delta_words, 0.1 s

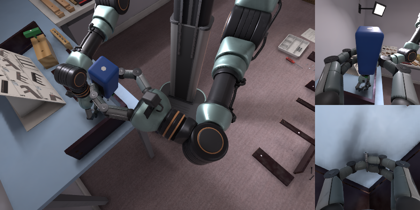R -295 642 342, 0 100 0, 14 0 99, 2, tips 0 -11 129, 12 8 130, -12 8 130. L -124 284 219, -82 -17 54, 55 -6 83, 35, tips 0 26 145, 12 -26 146, -12 -26 146. Base. Camera 1513, -5 87 49, 100 6 0

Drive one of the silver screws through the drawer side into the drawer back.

R up 10 close 1t500502499i500498499m500498499 L up 1 close 15t500460479i500531488m500532487 B500500500
